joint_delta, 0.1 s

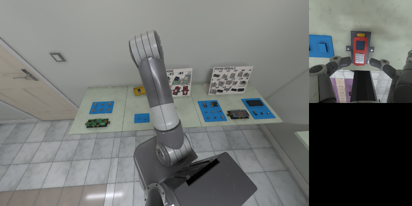R joints 0 37 -28 135 51 23 31, 389 -160 92, 1 0 -100, -42 -91 0, 46, tips 0 -36 158, 30 125 157, 0 33 160, -30 124 157. Torso joints 857. Base. Head -28 55. Camera 3 123 916, 51 -27 -82, -47 -88 0

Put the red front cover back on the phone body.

R495500495499494504504499t500500500i500500501m500500500r500500500 B500500500
